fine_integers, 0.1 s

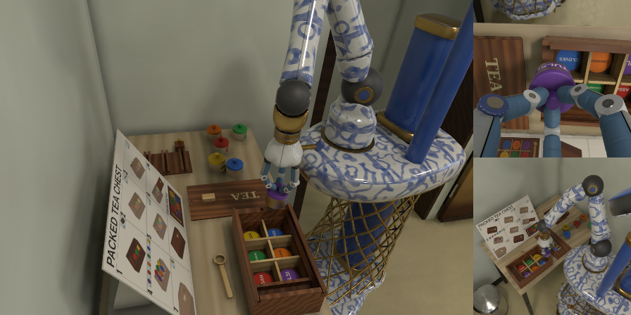R 354 109 169, -1 -2 -100, 64 77 -2, 9, tips 0 -12 146, 12 7 146, -10 6 145. Base. Camera 738 669 759, -34 -72 -60, -92 39 5
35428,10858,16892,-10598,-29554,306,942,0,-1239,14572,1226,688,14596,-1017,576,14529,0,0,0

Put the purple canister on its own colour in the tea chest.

36920,17384,16869,-10967,-29389,118,0,0,312,13718,-787,-511,13250,931,-528,13233,-6,20,2
